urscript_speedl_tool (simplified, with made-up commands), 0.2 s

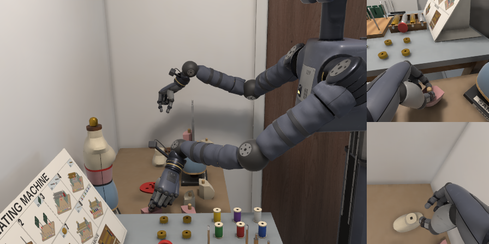R -100 419 1585, -15 97 -21, -81 0 59, 10, tips 15 29 124, 15 65 126, 6 43 74, -10 40 66, -22 39 60. L -129 615 1063, -54 84 -7, -13 0 99, 0, tips 15 -37 124, 16 -59 125, 6 -44 71, -10 -40 63, -21 -39 57. Base. Camera 680, -1 29 96, 100 3 0

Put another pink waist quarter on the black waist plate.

right: speedl(in_tool([0.000, 0.000, 0.000, 0.00, 0.00, 0.00]), a=5)
right: rq_move(228)
right: set_thumb([0.000, 0.000, 0.000])
right: set_index([0.000, 0.000, 0.000])
right: set_middle([0.000, 0.000, 0.000])
right: set_ring([0.000, 0.000, 0.000])
right: set_little([0.000, 0.000, 0.000])
left: speedl(in_tool([0.000, 0.000, 0.000, 0.00, 0.00, 0.00]), a=5)
left: rq_move(255)
left: set_thumb([0.000, 0.000, 0.000])
left: set_index([0.000, 0.000, 0.000])
left: set_middle([0.000, -0.001, -0.013])
left: set_ring([0.001, 0.002, -0.012])
left: set_little([-0.001, -0.005, -0.011])
set_base([0.000, 0.000, 0.00])
